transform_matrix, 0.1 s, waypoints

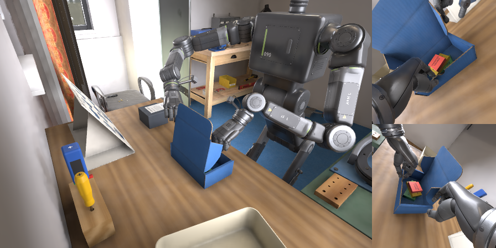R 509 -87 125, 12 24 -96, 43 86 27, 13, tips 15 26 125, 15 65 125, 7 44 74, -10 40 66, -21 39 60. L 431 71 56, 8 -1 -100, -99 13 -9, 0, tips 16 -44 123, 16 -55 125, 6 -45 63, -10 -43 56, -22 -42 50. Base. Camera 897 515 553, -49 -70 -51, -82 58 0
right matrix: -0.896 0.427 0.117 0.509 0.443 0.864 0.238 -0.087 0.001 0.265 -0.964 0.125; gripper: 0.013; thumb: 0.015 0.026 0.125; index: 0.015 0.065 0.125; middle: 0.007 0.044 0.074; ring: -0.010 0.040 0.066; little: -0.021 0.039 0.060
left matrix: -0.132 -0.988 0.084 0.431 -0.991 0.132 -0.010 0.071 -0.001 -0.085 -0.996 0.056; gripper: 0.000; thumb: 0.016 -0.044 0.123; index: 0.016 -0.055 0.125; middle: 0.006 -0.045 0.063; ring: -0.010 -0.043 0.056; little: -0.022 -0.042 0.050
base: 0.000 0.000 0.000

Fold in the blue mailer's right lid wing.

right matrix: -0.815 0.548 0.186 0.524 0.579 0.775 0.253 -0.048 -0.006 0.314 -0.949 0.127; gripper: 0.014; thumb: 0.015 0.026 0.124; index: 0.015 0.068 0.126; middle: 0.007 0.044 0.073
left matrix: -0.137 -0.988 0.075 0.430 -0.991 0.137 -0.009 0.072 -0.001 -0.076 -0.997 0.048; thumb: 0.022 -0.083 0.097; index: 0.025 -0.013 0.096; ring: -0.010 -0.042 0.056
